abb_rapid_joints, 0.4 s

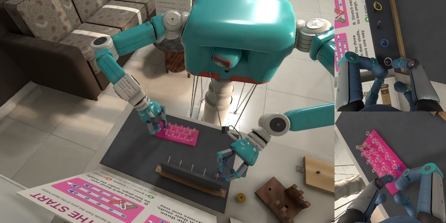R joints 65 68 -49 106 -74 72 -40, 474 -209 40, 3 52 -85, -3 -85 -52, 6, tips 0 0 123, 20 0 91, 0 19 91, -19 0 91. L joints 90 46 -84 99 -144 36 -63, 615 24 62, 68 -53 -50, -73 -41 -55, 14, tips 0 13 121, 19 0 91, 0 -15 123, -19 0 91. Torso joints 291. Base. Camera 831 -58 649, -56 -21 -80, -27 96 -6
T_ROB_R: MoveAbsJ [64.8,68.2,-49.2,105.5,-74.0,71.8,-40.2], vmax, fine, tool0;
T_ROB_R: g_MoveTo 6.0;
T_ROB_R: Set_thumb [0.0,0.1,123.2];
T_ROB_R: Set_index [19.6,0.0,91.1];
T_ROB_R: Set_middle [0.0,19.5,91.1];
T_ROB_R: Set_ring [-19.0,0.0,90.7];
T_ROB_L: MoveAbsJ [89.6,45.9,-83.6,99.2,-143.8,36.0,-62.9], vmax, fine, tool0;
T_ROB_L: g_MoveTo 14.4;
T_ROB_L: Set_thumb [0.0,12.6,120.9];
T_ROB_L: Set_index [19.1,0.0,90.5];
T_ROB_L: Set_middle [0.0,-15.2,123.0];
T_ROB_L: Set_ring [-19.1,0.0,90.5];
Set_torso [291.1];
Set_base [0.0,0.0,0.0];

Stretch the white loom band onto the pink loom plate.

T_ROB_R: MoveAbsJ [64.0,67.1,-50.7,104.9,-75.6,71.5,-40.2], vmax, fine, tool0;
T_ROB_R: g_MoveTo 6.9;
T_ROB_R: Set_thumb [0.0,-1.0,124.3];
T_ROB_R: Set_index [19.7,0.0,91.0];
T_ROB_R: Set_middle [0.0,19.6,91.0];
T_ROB_R: Set_ring [-19.1,0.0,90.6];
T_ROB_L: MoveAbsJ [89.7,43.6,-84.2,95.2,-143.0,33.9,-64.3], vmax, fine, tool0;
T_ROB_L: g_MoveTo 14.1;
T_ROB_L: Set_thumb [0.0,12.0,121.4];
T_ROB_L: Set_index [19.2,0.0,90.4];
T_ROB_L: Set_middle [0.0,-15.6,123.6];
T_ROB_L: Set_ring [-19.2,0.0,90.4];
Set_torso [290.1];
Set_base [0.1,0.0,0.0];
